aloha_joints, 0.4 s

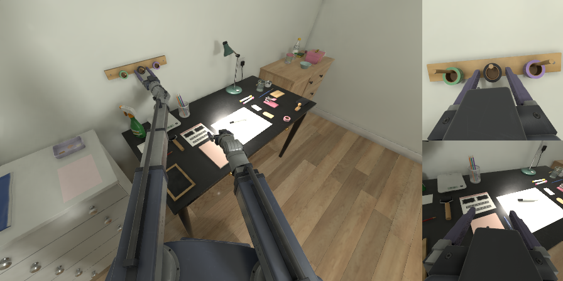R joints -18 2 8 1 -28 -1, 639 26 182, 84 28 -47, 32 -95 0, 80. L joints 12 167 167 -121 -36 116, 927 489 365, 68 67 30, 71 -71 0, 59. Torso joints 554. Camera 40 8 755, 68 6 -73, 9 -100 0
[0.218, 0.167, 0.167, -2.105, -0.635, 2.017, 0.74, -0.320, 0.002, 0.008, 0.010, -0.488, -0.012, 1.00, 0.554]

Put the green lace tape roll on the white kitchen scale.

[0.217, 0.167, 0.167, -2.106, -0.636, 2.018, 1.00, -0.320, 0.002, 0.008, 0.011, -0.488, -0.013, 1.00, 0.554]
